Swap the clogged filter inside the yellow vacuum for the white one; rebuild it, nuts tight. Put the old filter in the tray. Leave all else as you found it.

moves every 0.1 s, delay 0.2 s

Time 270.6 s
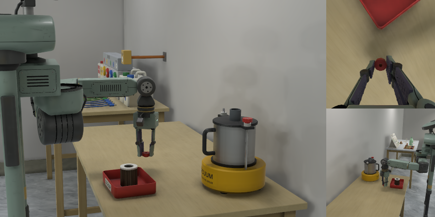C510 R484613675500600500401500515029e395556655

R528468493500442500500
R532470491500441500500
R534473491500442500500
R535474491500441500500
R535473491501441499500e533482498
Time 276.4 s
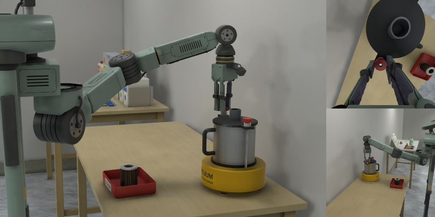C510 R553569657500600500420500441029e468536646

R500502500500564500500
R500502500500564500500
R500502500500560501500e499496498
R500502500500539500500
R500502500500516500500
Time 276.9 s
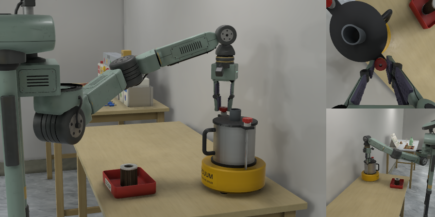C510 R553569657500600500416500555029e468537646

hold
hold
R500501500500494500511
R500500500500485500500
R500500500500467500500
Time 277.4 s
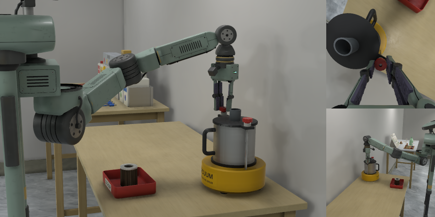C510 R553569657500600500425500566029e468537646

R500499500500451500500
R500500500500441500500
R500500500500438500500
R500500500500438500500
R500500501500438500500
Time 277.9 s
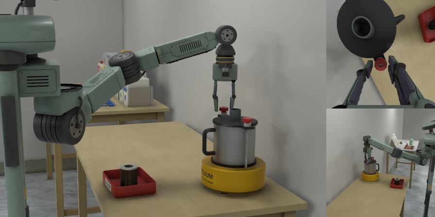C510 R553569657500600500400500498040e467535646

R500500500500438500500
R500500500500439500500
R500500500500439500500
R500499500500438500500
R500499500500438500500
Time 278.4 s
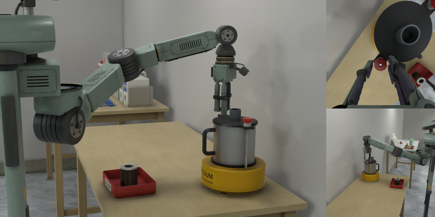C510 R553569657500600500456500410040e467532645

R500500500500438500500
R500501500500438500500
R500500500500439500500
R500500500500439500500
R500500501501438500500
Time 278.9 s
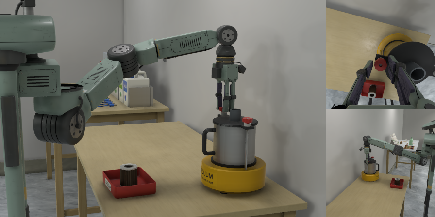C510 R553569657500600500559500419040e466529643

R500499500501439500500e498497499
R500500500500440500500
R500500500500439500500
R500500500500439500500e499501500
R500499499500438500500
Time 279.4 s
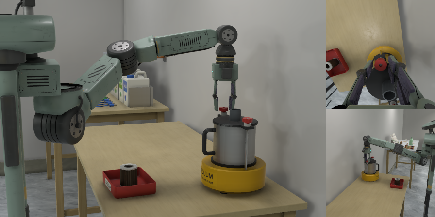C510 R553569657500600500599500515040e466526642

R499501500500442500484
R500500500500461500500
R500500500500486500500
R500500500500519500500
R500501500500547500500
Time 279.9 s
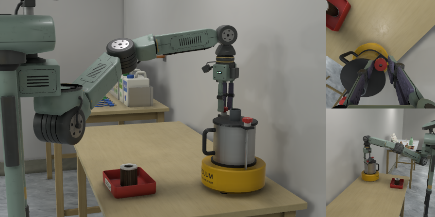C510 R553569657500600500551500586030e465524641

R500501500500561500500
R500501500500563500500
R500501500500564500500
R500501500500563500500
R500501499500563500500
